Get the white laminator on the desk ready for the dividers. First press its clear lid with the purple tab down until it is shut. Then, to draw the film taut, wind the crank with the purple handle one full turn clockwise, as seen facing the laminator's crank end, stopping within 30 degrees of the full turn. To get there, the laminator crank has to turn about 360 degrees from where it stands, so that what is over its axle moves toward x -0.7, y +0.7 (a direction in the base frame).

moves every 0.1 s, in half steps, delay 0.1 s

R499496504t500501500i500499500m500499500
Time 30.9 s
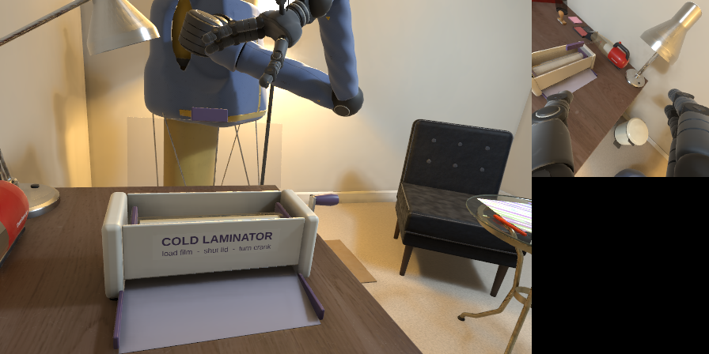C519 R485505457434559453427465558152t500408677i515590678m485590678e577530567

R498498499497500497500t500509500i500491500m500491500
R496500491493502494500t500512500i500488500m500488500
R495500482488504491500t500511499i500489499m500489499e502494499
R493502473481504487500t500508499i500490499m500490499e503492503
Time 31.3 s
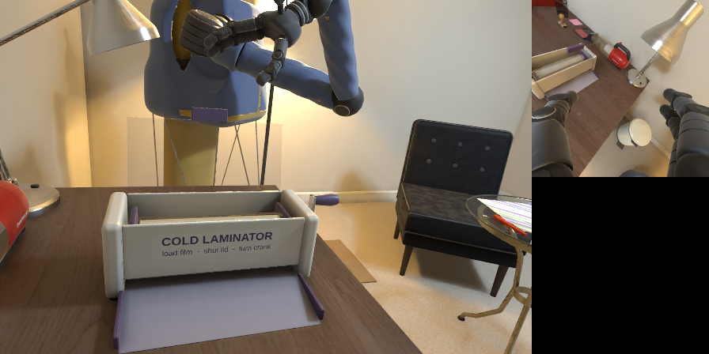C519 R484506455435559451426469560139t500418677i515580679m485580679e576530566

R490504468476506481500t500507500i500489500m500489500e504486499
R489504464475506479500t500506500i500488500m500488500e503484495
R490504460473506476500t500506500i500488500m500488500
R490506460473506476500t500507500i500488500m500488500
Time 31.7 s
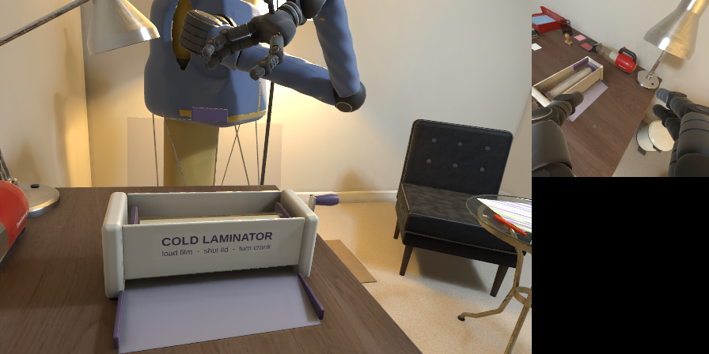C519 R483507447441559444427491567117t500427677i515566678m485566678e578526565

R488508460476506475500t500508500i500488500m500488500
R490506460476506473500t500508500i500488500m500488500
R490506460476506473500t500509500i500488500m500488500
R490506460479506471500t500509500i500488500m500488500
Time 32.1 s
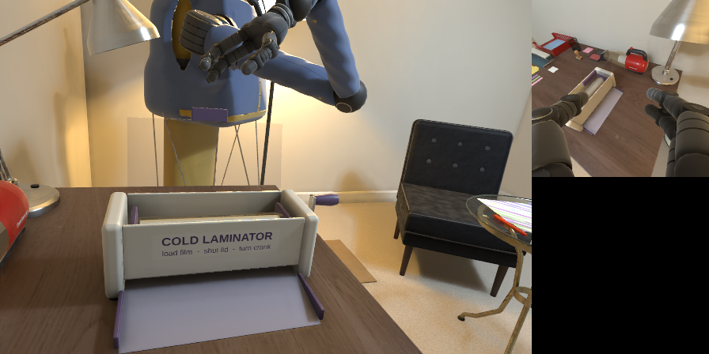C519 R481510437449558436431517571093t500436677i515552678m485552678e576526559

R490506460479506471500t500510500i500488500m500488500
R490506460479506471500t500510500i500488500m500488500
R490508460481506470500t500510500i500488500m500488500
R490508460484506469500t500512500i500488500m500488500
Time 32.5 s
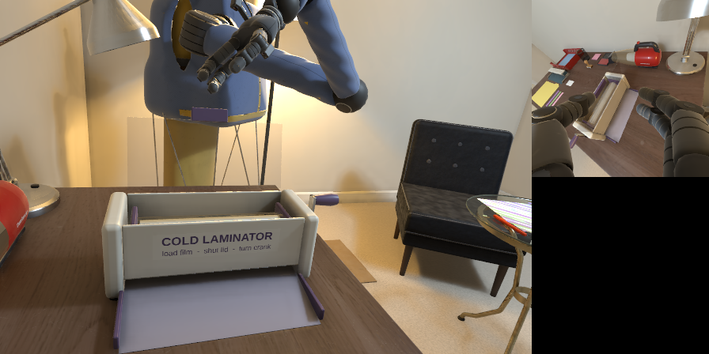C519 R479512427458558430442542570067t500448677i515538678m485538678e575525552

R490508460484506469500t500512500i500488500m500488500
R492508461484506469500t500512500i500495500m500495500
R492510461486506467500t500512500i500495500m500495500e496480468
R492510461486506467500t500512500e500456475
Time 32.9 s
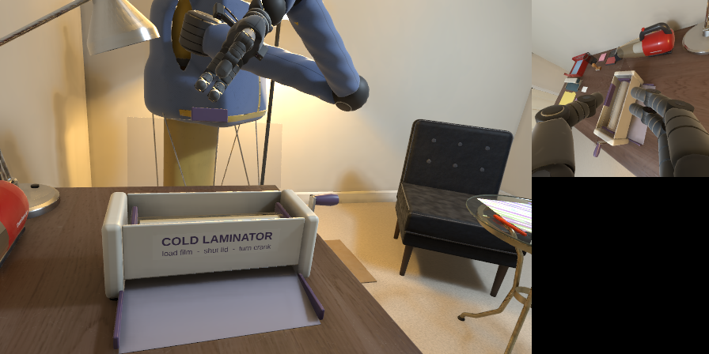C519 R477515417468558425458563566042t500462677i515526678m485526678e573522543

R495510464488506468500t500503499i500497499m500497499e503458480
R498512468491506471500t500511496i500490497m500490497
R499512475492504477500t500502500i500499500m500499500
R500508484494502484500t500510498i500494499m500494499
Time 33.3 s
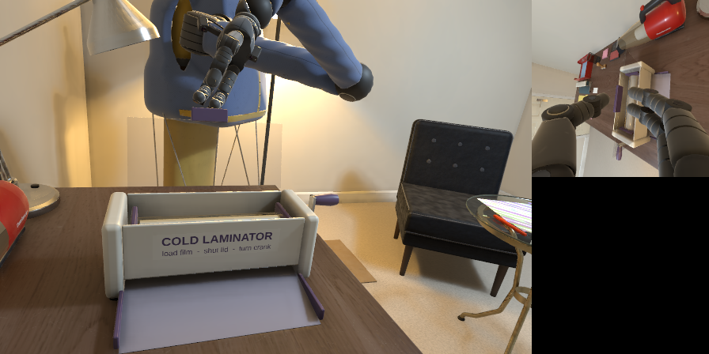C519 R477518408478558422478575562024t500474675i515520677m485520677e573513538

R500502494496502491500t500499502i500505502m500505502
R498496499499500496500t500500501i500504501m500504501
R499496502
hold
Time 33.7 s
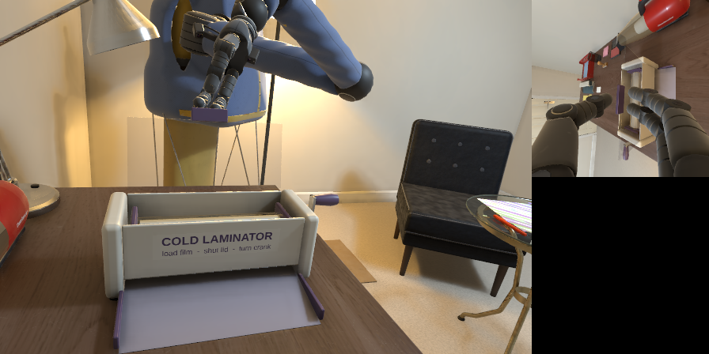C519 R477519406481558421483578561025t500475676i515523678m485523678e572513535

hold
R499496504
hold
R498492506
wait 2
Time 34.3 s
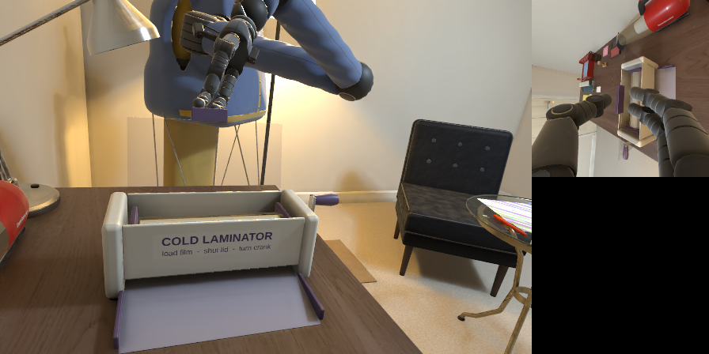C519 R477519407481558421483577561027t500475676i515524678m485524678e572512535

R499496504
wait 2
R500500494
R505506483
R508510469
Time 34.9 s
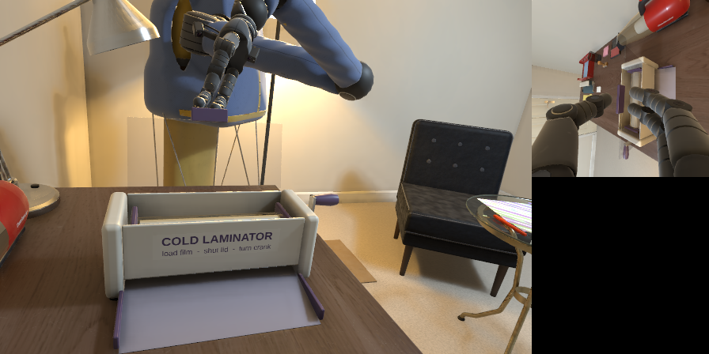C519 R477519406481558421483578561027t500475676i515524678m485524678e572513535

R511510458
R514504448502500501500
R518496441504500501500
R519494437503500503500
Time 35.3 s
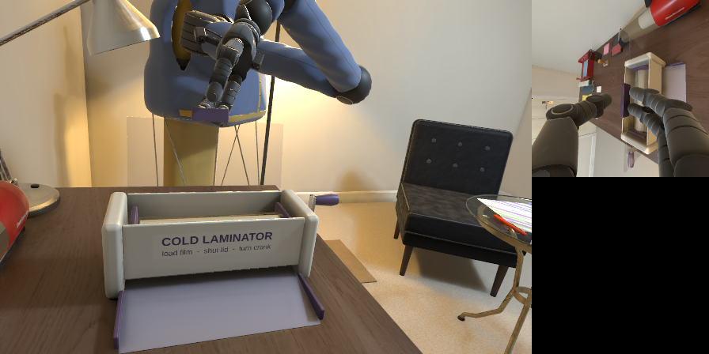C519 R480522396480559421483577562027t500475676i515524678m485524678e570515531

R521502431503500503500
R519514430504500501500
R520524435504498501500
R518534441504498501500
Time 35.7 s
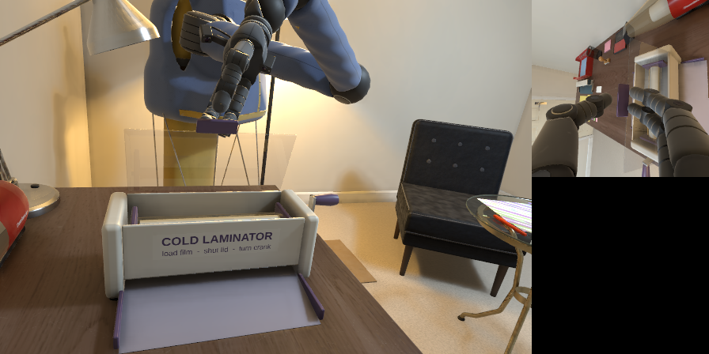C519 R484524381479561424482574565027t500475676i515524678m485524678e566514522

R517544446504500501500
R512550456504500501500
R511554466504498501500
R506552477504500501500
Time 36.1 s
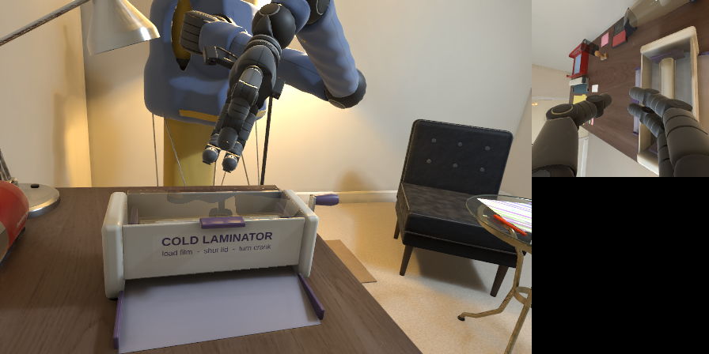C519 R488534368478564427481571568027t500475676i515524678m485524678e561518516

R504546486502500501500
R502536494502498501500
R500528500
R499516502500500500500
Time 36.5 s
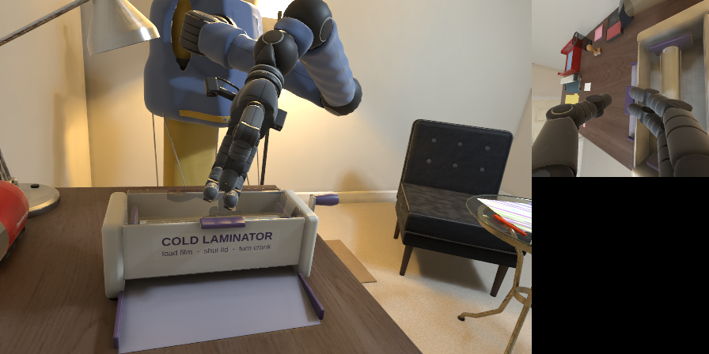C519 R489545363478566428480569570027t500475676i515524678m485524678e559523515

hold
R502504501500500500500m500504501
Rm500505501
R500502500m500506502
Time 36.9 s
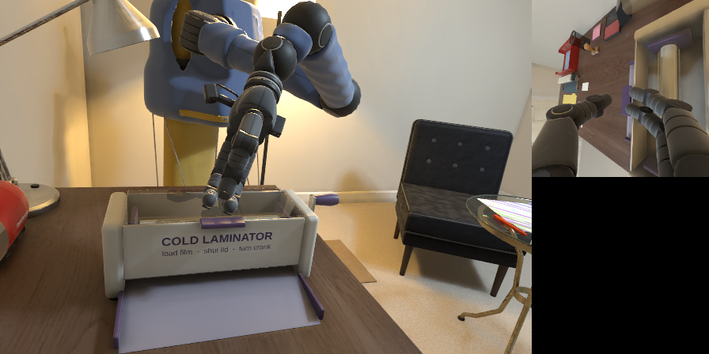C519 R489547363478567429480568570025t500475676i515524678m485520677e559524515

R505494505m500507502
R510482515m500508502
R525472532498498499500m500508502
R538464550497496497500m500503500
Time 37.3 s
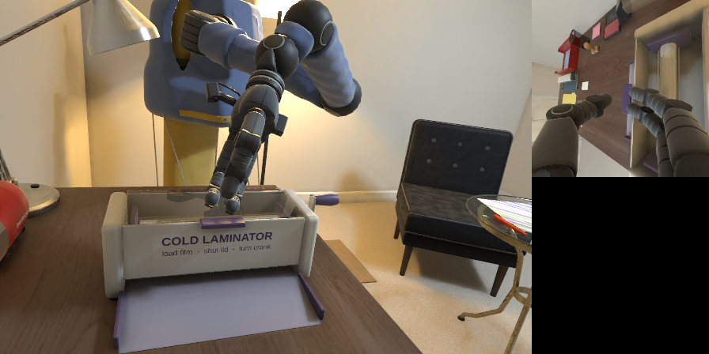C519 R490546364478567429480568571027t500475676i515524678m485524678e560523516

R552470562498496493500m500498499
R562478569498494491500
R566490570498492491500
R571498569498492491500m500498500
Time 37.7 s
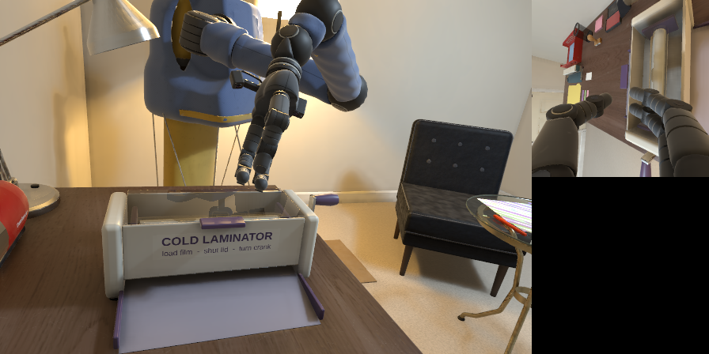C519 R501540377484566427480570568028t500475676i515524678m485526678e567520528

R569506566498492491500
R570510564498492491500
R567516559498494491500
R563520550498494491500
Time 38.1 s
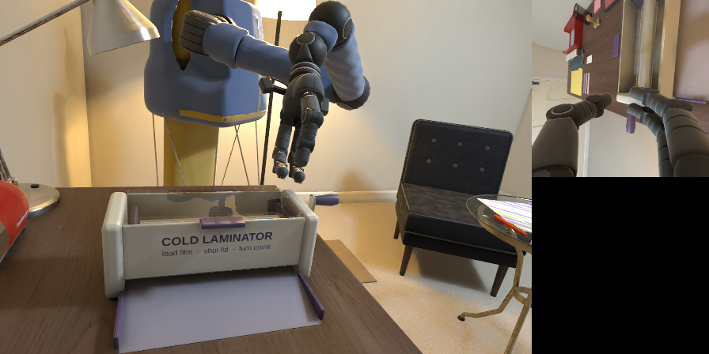C519 R518542391493566425481573566027t500475676i515524678m485524678e574521545

R550522536500494494500
R534518521499496496500
R518510511
R505502505
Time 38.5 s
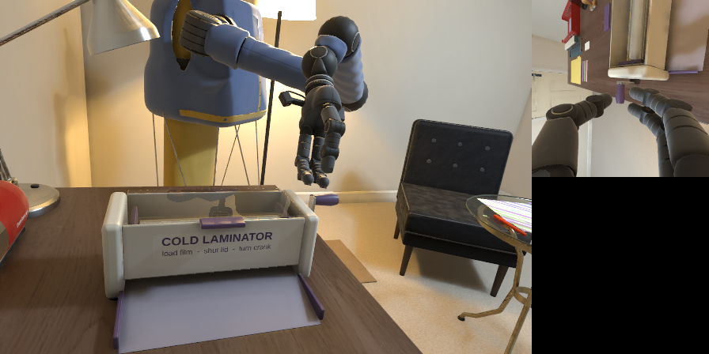C519 R529547399499565424482574564027t500475676i515524678m485524678e576525557

hold
hold
hold
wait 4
R498502491
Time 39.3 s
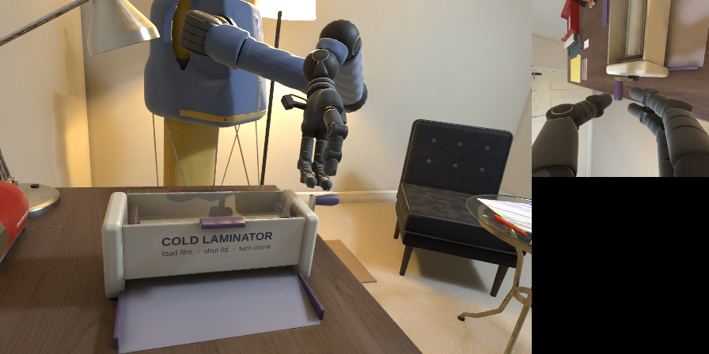C519 R530548399499565424482575564027t500475676i515524678m485524678e576525558

R496508482
R499516475
R502522471
R504524470
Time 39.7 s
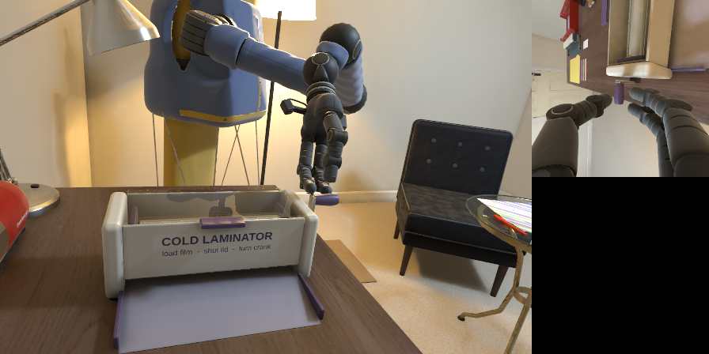C519 R530550395499565424482574564027t500475676i515524678m485524678e575527555

R503524472500500500500
R504520476
R504514486500498500500
R498506508504498501500
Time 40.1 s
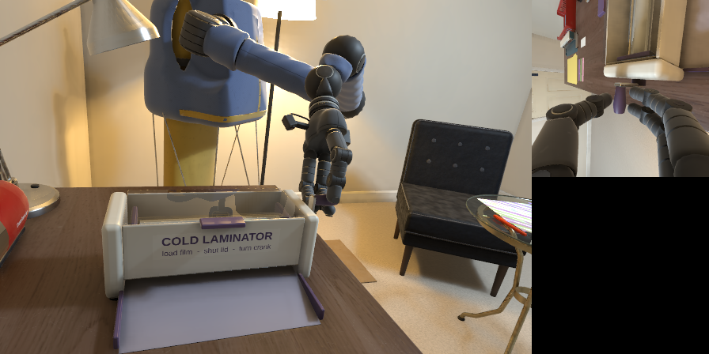C519 R531556389499566425482574565027t500475676i515524678m485524678e573530551

R490500528510500503500
R486498546515500504500
R485502554519500505500t500501500
R485510554519500505500
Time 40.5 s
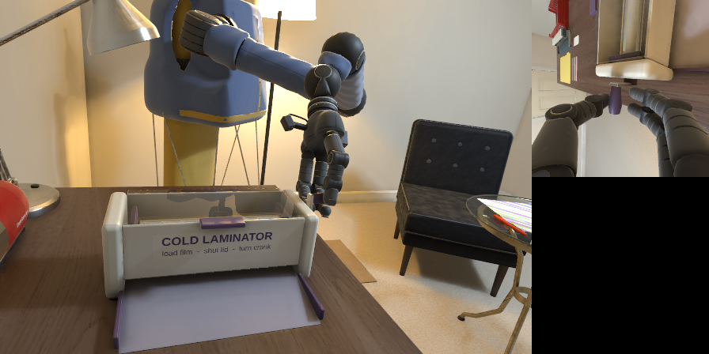C519 R529558394498570429480569569029t500473677i515524678m485524678e574527550

R486520550519500505500t500503499
R489530541517500505500
R492536531515502504500t500504499
R495542519512502503500t500504499
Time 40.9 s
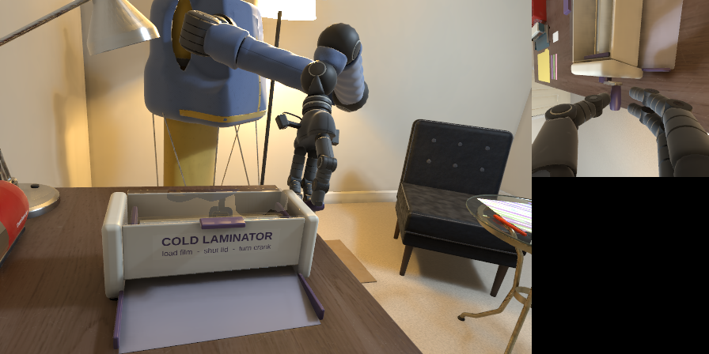C519 R526563404496579439478559578029t500472677i515524678m485524678e575524551

R498542508510500503500t500504499
R502536494508500502500t500504499
R505526483
R507516473
